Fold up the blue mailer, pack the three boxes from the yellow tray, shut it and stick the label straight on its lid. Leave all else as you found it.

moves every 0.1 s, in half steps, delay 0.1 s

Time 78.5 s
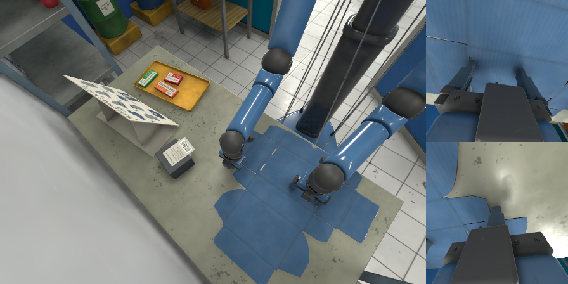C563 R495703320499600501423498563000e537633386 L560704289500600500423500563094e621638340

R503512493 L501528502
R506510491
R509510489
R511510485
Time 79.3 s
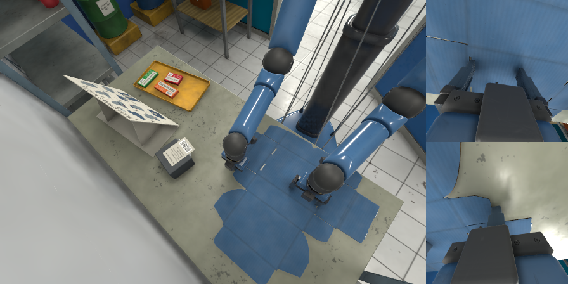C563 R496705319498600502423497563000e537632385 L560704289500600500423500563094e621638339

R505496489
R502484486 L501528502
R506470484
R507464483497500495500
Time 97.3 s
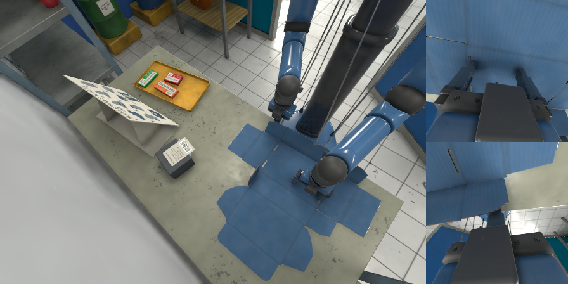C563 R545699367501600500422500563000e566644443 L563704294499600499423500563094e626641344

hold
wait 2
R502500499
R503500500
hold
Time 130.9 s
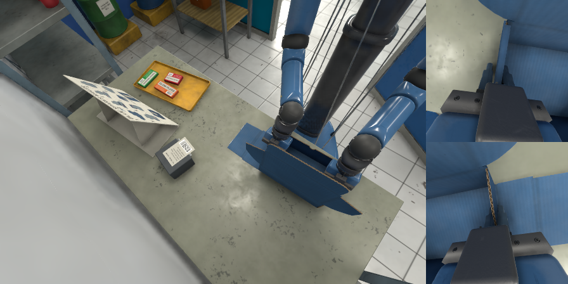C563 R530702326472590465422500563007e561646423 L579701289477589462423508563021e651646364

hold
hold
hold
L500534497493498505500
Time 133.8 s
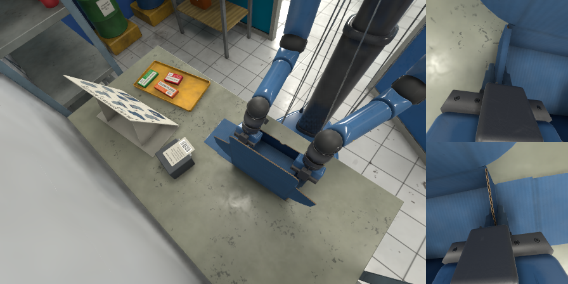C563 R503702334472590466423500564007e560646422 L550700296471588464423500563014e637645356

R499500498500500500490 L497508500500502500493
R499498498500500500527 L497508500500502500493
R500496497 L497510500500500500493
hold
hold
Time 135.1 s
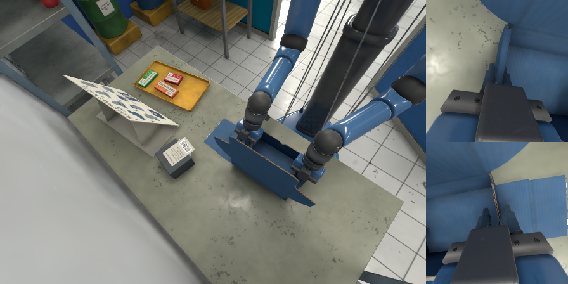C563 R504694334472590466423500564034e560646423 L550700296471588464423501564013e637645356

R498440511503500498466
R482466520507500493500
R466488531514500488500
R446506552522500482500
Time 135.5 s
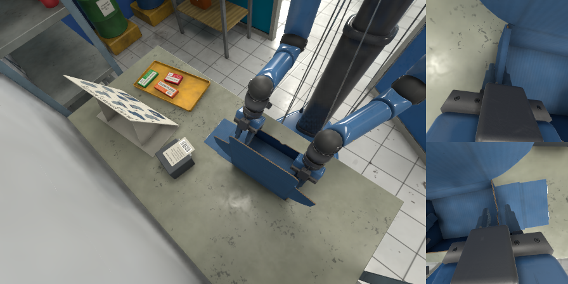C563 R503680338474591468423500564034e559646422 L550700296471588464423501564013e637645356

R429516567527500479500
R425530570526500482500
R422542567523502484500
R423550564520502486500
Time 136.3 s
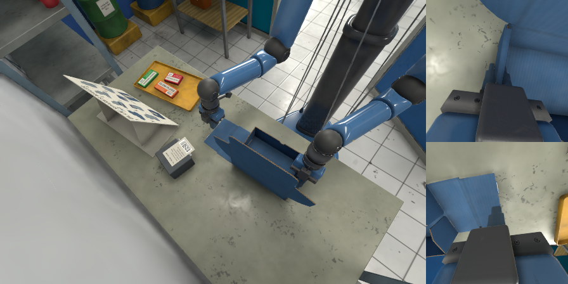C563 R474694364497600498423499564000e541642411 L550700296471588464423501564013e637645356

R493550505
R504536495
R509518491500500500500
R510506490
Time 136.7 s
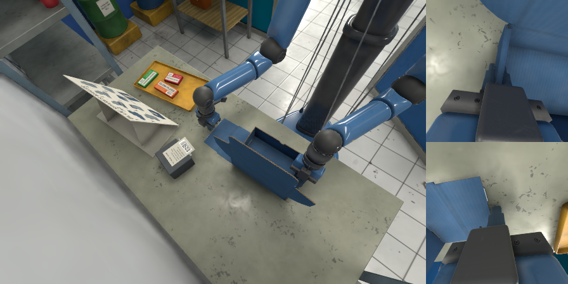C563 R471704367499600501423498564000e538642410 L550700296471588464423501564013e637645356

R512504489
R509504491
hold
R505504494
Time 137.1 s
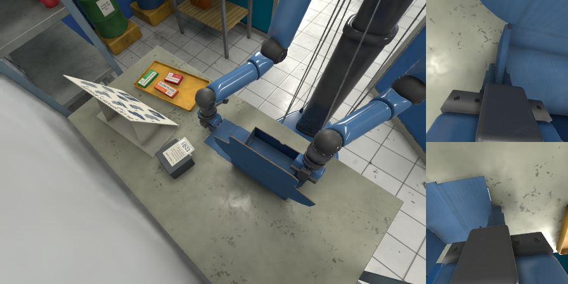C563 R473705366498600501423498564000e539642410 L550700296471588464423501564013e637645356

hold
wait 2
R507502493
R509490491
R509476489
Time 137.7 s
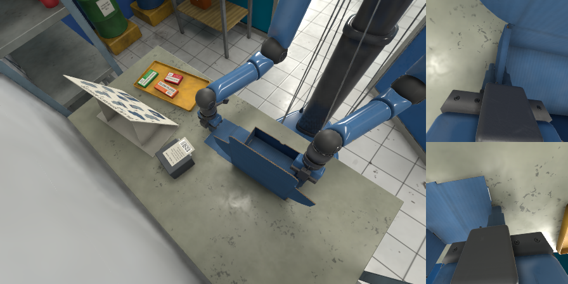C563 R473704366498600502423497564000e539642410 L550700296471588464423501564013e637645356

R512466486495500493500
R517460486492500489500
R521462481487500485500
R526468477485500482500
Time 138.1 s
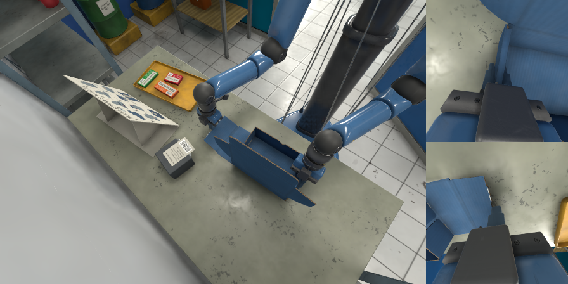C563 R474696364502600498423502564000e539642410 L550700295471588464423501564013e637645356

R532474473483500480500
R535482470483500480500
R536490467487500485500
R531486471491500494500
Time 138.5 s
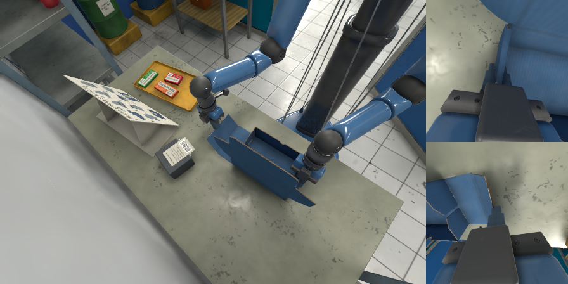C563 R480690359514598488425519563000e538641410 L550700295471588464423501564013e637645356

R531468468487500502500
R537452462481502504500
R539446458477502502500
R538448456476502497540
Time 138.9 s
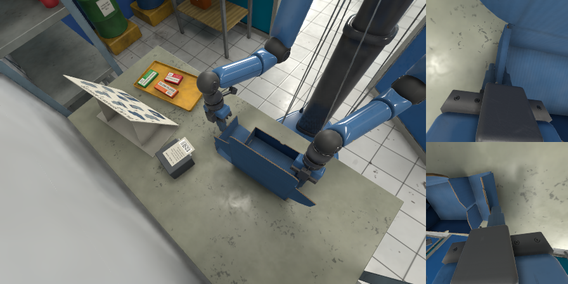C563 R488682352513596477425525561000e542643412 L550700295471588464423501564013e637645356

R527464466480500492540
R515484480484498487540
R506500488479498478540
R503508490475498468540
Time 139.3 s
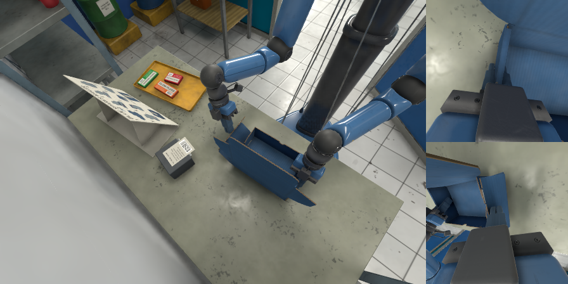C563 R494676346520591463427539556009e544643413 L550700295471588463422501563013e637645356

R503512493474498467540
R503512493474496467536
R504512495474496467500
R504512492474496467500
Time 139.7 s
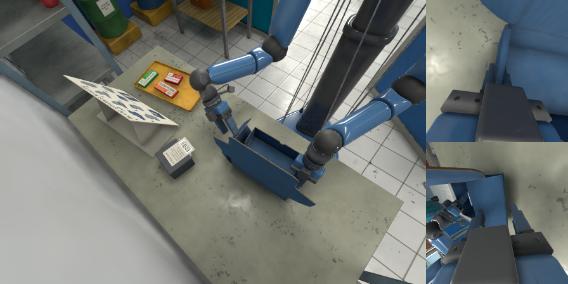C563 R494678345542574447439566544066e540643414 L550700295471588464423501563013e637645356

R517520486479498473500
R528526478486498483500
R536524472
R537520466
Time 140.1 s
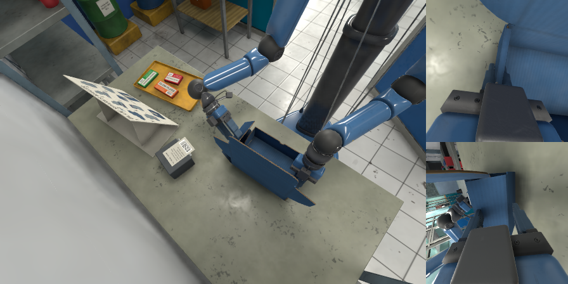C563 R499682342555557439452582532066e537642413 L550700296471588464423501564013e637645356

R539514465504500502500
R536510467506502505500
R523510477511504516500
R512512486517506527500
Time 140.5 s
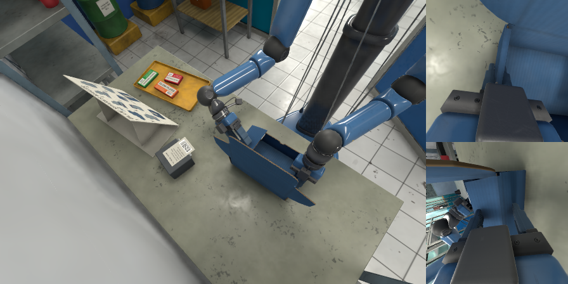C563 R507685335553561440449579535067e542643413 L550700296471588464423501564013e637645356

R508514490522506538500
R506514491524508544500
R504514492522510546500
R503516493522510546482
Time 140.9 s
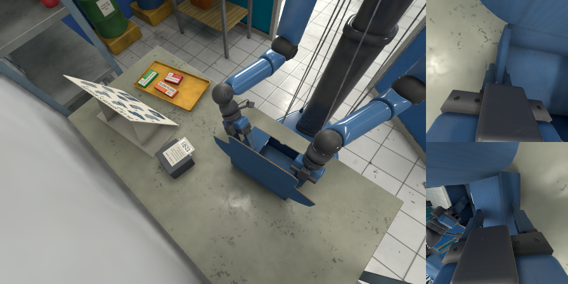C563 R509687333528582450432554549066e550645415 L550700296471588464423501564013e637645356

R498518494521508547500
R497522495519508545500
R490524497515510543500
R489530498512508538490
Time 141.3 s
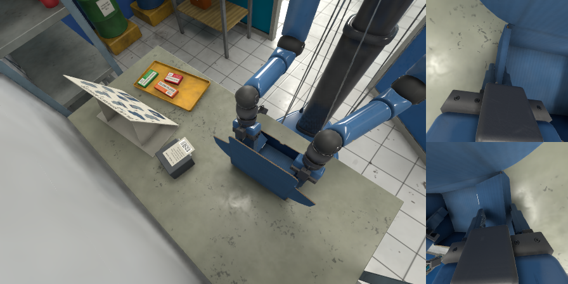C563 R508691333493593463423519560050e557646419 L550700295471588464423501564013e637645356

R490536497506506530495
R490538497503504525500
R492538496500502517500
R492532499498500511490
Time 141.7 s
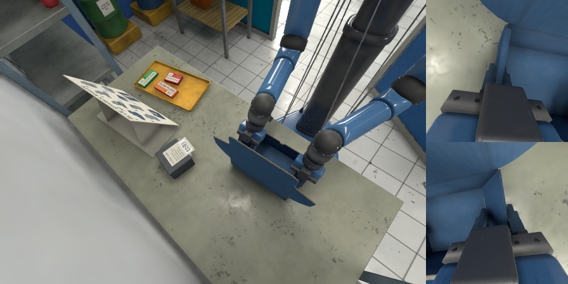C563 R506696333470590468423497564045e560646422 L550700295471588464423501563013e637645356

R487524506504500512460
R487520509511502516490
R493520505511502512490
R502520499507502507491
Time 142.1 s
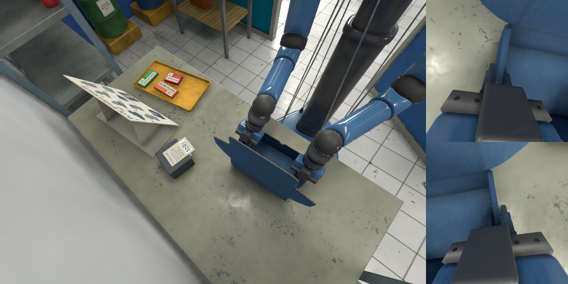C563 R503698334464588468423491563019e560646423 L550700295471588464423501563013e637645356

R499512498507504507490
R498506497503502505490
R500506497502502503490
R500506497505502507490
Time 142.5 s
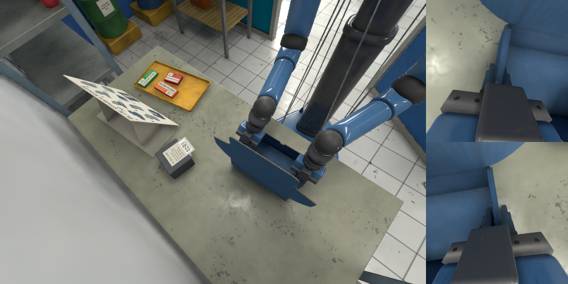C563 R503699335463588470423489563020e560646423 L551700295471588464423501563013e637645356

R500506497503502505490
hold
R502508496505502507491
R501508494506502508492
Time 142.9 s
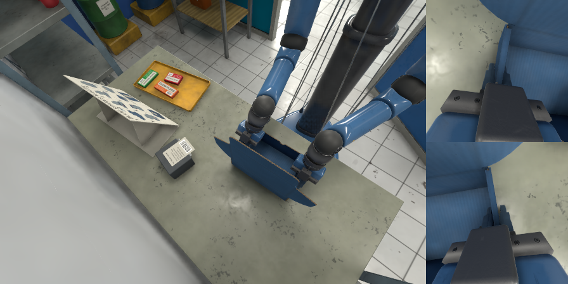C563 R503699335464588469423491563016e560646423 L551700295471588464423501564013e637645356

R501508494506502508492
hold
hold
hold
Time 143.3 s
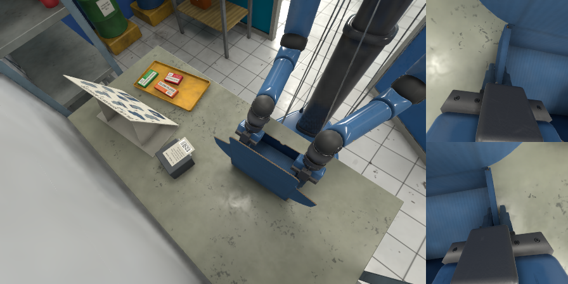C563 R503699335465588468423492563015e560646423 L551700295471588464423501563013e637645356

hold
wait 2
R500522500503504505507 L495510503501500502507
R498534504501504502500
R497544507
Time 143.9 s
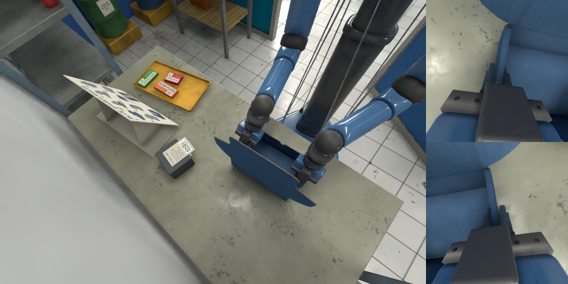C563 R503699335466588467423494563014e560646424 L551700295471588464423501563013e637645356

R499552508506502505507
R499550508505502504507
R500546507504500502510
R500544507504500502505
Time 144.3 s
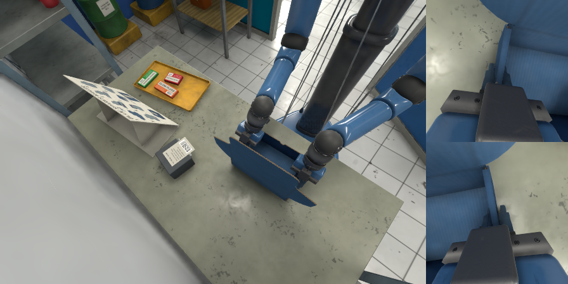C563 R503700335466588468423493564016e560646423 L551700295471588464423500563013e636645355

hold
R499544508
hold
hold
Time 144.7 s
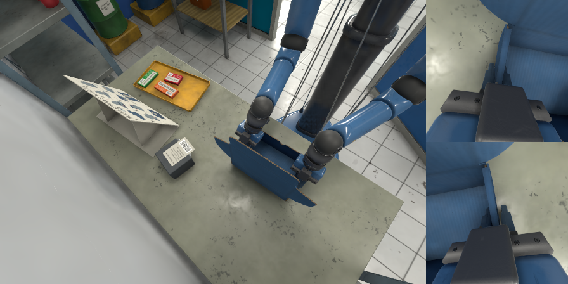C563 R503701335467589470423493563021e560646423 L551700295471588464423500563013e637645355

hold
hold
hold
hold
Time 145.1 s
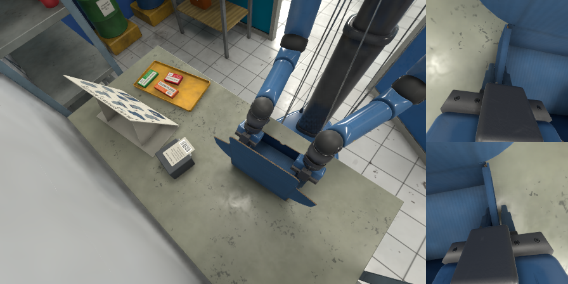C563 R503701335467590471423492563021e560646422 L551700295471588464423500563013e637645355

R498534504493502505500
R499522498487502499500
R500512493484502494500
R498510494488502496500
hold
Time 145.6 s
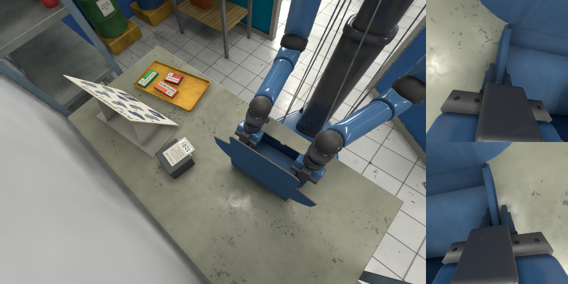C563 R504701335470590467423498564021e560646423 L551700295471588464423500563013e637645356

hold
R494510499 L497510502500500500490
R496508501497500502513 L497510502500500500521
hold
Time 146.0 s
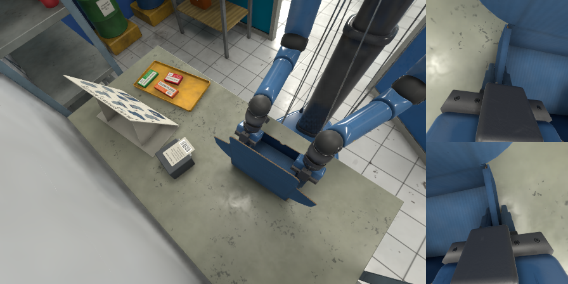C563 R504701334471589465423499564021e560646423 L551700295471588464423500563013e637645356

hold
R497510500497502500500
hold
hold
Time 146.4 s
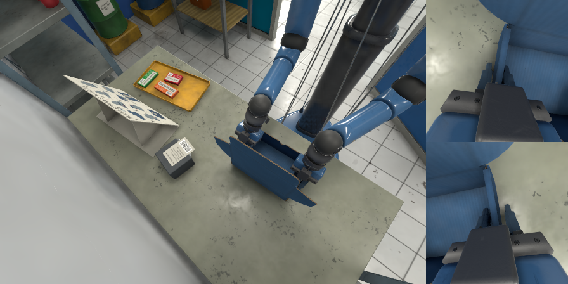C563 R504701334470589465423500564034e561646424 L550700295471589464423500564031e637645356

R496508501
R497496502 L498496501
R500478503 L500478503
R502444506 L502448503
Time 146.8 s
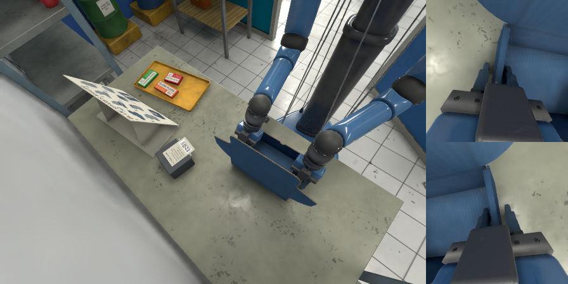C563 R504700334470589465423500564034e561646424 L550700296471589465423500564034e637645356

R507416510 L507424507
R508418511500500500500 L510420508
R502434510503500498533 L511430505503498500522
R487460516513500491500 L515452497510488500500
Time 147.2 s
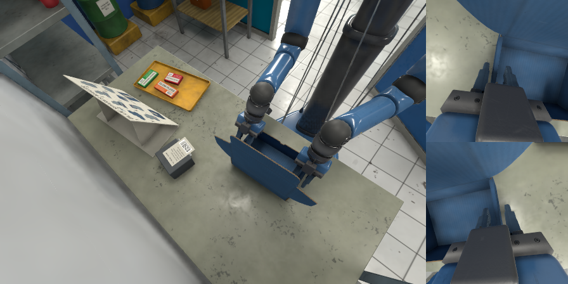C563 R505685336470588464423500564034e561646425 L551686297470588464423500564034e638645357

R471482525522500482500 L522472487517476500500
R456494535530500474500 L533486477529466499500
R451498544537500469500 L541490471536458499500
R462498536529500475500 L545490471539454500500
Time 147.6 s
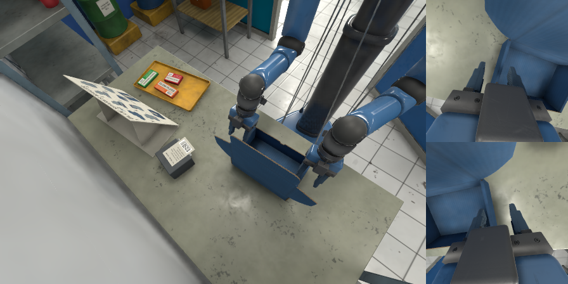C563 R499679342482596478423500564061e555645417 L557678295475593472413492549057e636645354

R478496521518500485500 L548490471539452500500
R491498511 L548488471537452501500
L546488472537454501500
L540492477532462500500
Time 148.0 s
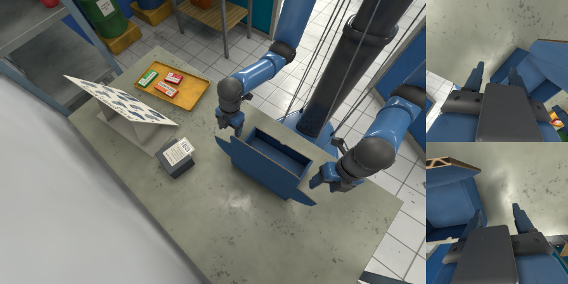C563 R493679347495600493423500564067e547643409 L567676288481598493402482511056e632643346

L531494481524470500500
L519496489516480498500
L508496494507490500500
R500500500 L504500499
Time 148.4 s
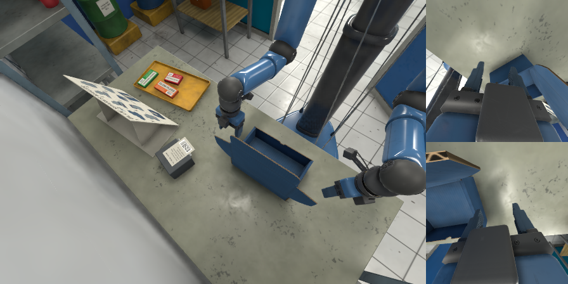C563 R493679347494600493423500564067e547643409 L574674284481598508403483485056e631641340

hold
L500500500500500500500
hold
L500500500
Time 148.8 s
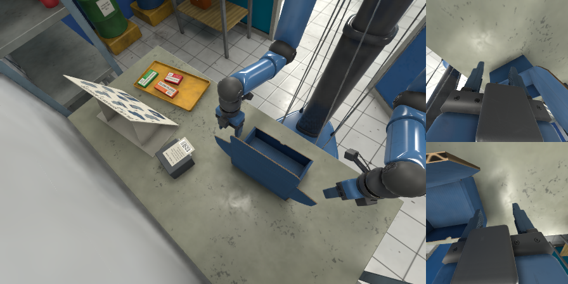C563 R493679347494600493423500564067e547643409 L574674284481598508403483483056e632641339

hold
R501498502
R502498503
hold
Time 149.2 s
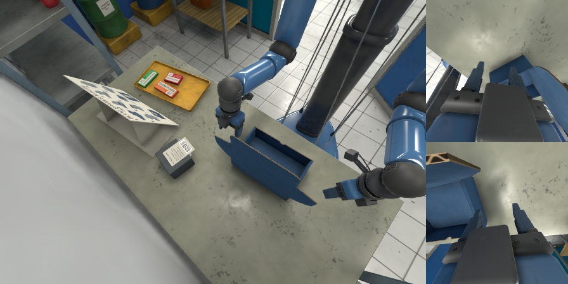C563 R493679347494600493423500564067e547643409 L574674284481598508403483483056e632641339

hold
hold
R500494500 L500496500
R500482500e499482498 L500482500e499482498
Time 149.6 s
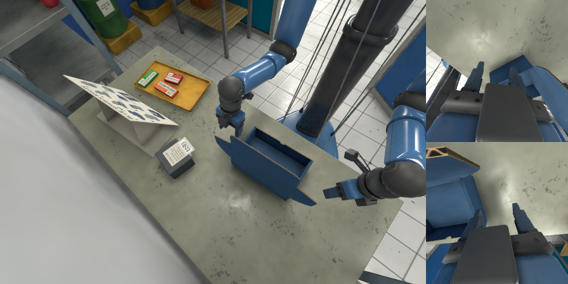C563 R494678348494600493423500564067e547643409 L574674284481598508403483483056e632641339

R500468500e499466498 L500468500e500466500
R500464500e500460500 L500464500e500460500
R501472502e500468500 L501472502e500468500
R501486502 L501484502
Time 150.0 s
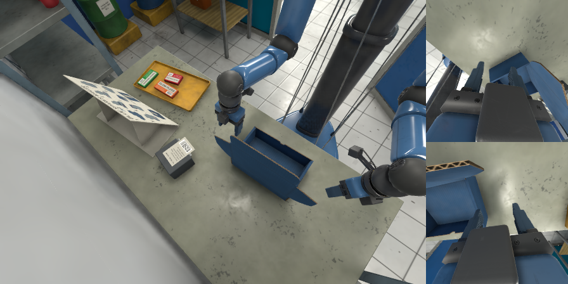C563 R493672348494600493423500564067e547637409 L574667284481598508403483483056e631635339

hold
hold
hold
hold
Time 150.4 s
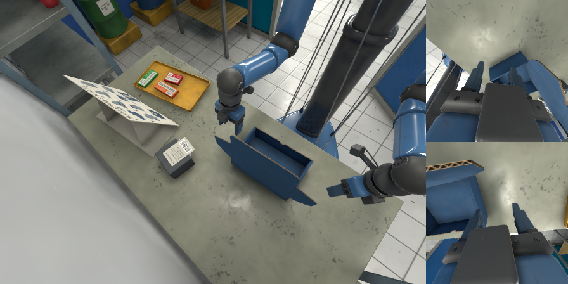C563 R493671348494600493423500564067e547636409 L574666284481598508403483483056e632634340

hold
R503498500 L502500499
R504498499 L503500498 B500498500
R505500497 L505500497 B500496500
R507500495 L508500497 B500495500
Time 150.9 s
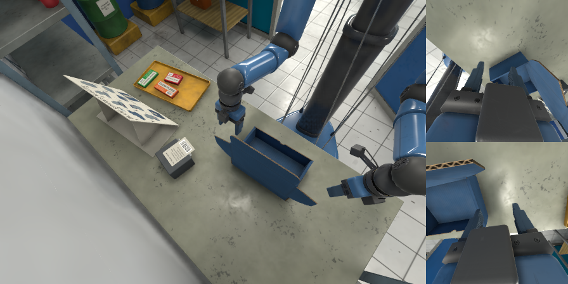C563 R494671348494600493423500564067e547636409 L575666284481598508403483483056e631634340

R508500497 L509500496 B501494501
R511500495 L510498493 B501493501
R514500492 L513498491 B501492500
R516500491 L516500491 B500491500
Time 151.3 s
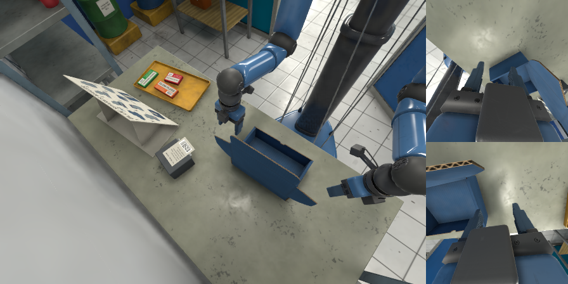C563 R493671348494600493423500564067e545636410 L574666284481598508403483483056e630634341

R518500490 L518500490 B501489501
R519498489 L519498489 B501488501
R522498489 L519498489 B501488501
R522500489 L518500487 B501487501
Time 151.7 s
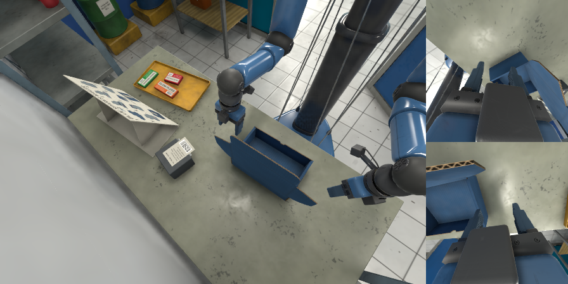C563 R494671347494600493423500564067e543636413 L575666284481598508403482483056e627634343

R522500487 L522500487500502500500 B501486501
R524500486 L524500486 B501485501
R525500487 L526500484 B501485501
R527500486 L526498484 B501484501
